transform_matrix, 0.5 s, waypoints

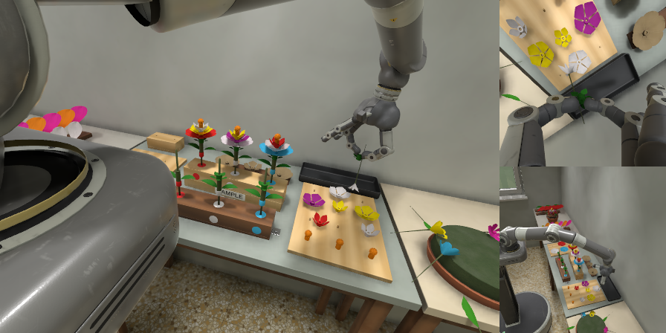R 706 -377 153, 5 7 -100, 64 76 8, 7, tips 0 -18 158, 30 115 165, 0 12 160, -30 113 166. Base. Camera -23 -204 451, 85 19 -49, 27 -96 8
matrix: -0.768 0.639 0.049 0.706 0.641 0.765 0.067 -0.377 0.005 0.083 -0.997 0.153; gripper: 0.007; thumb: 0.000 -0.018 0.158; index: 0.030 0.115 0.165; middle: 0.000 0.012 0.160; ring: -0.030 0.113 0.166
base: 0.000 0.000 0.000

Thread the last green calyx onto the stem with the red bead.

matrix: -0.823 0.566 0.043 0.693 0.567 0.820 0.071 -0.402 0.005 0.082 -0.997 0.153; gripper: 0.000; thumb: 0.000 -0.016 0.157; middle: 0.000 0.009 0.159
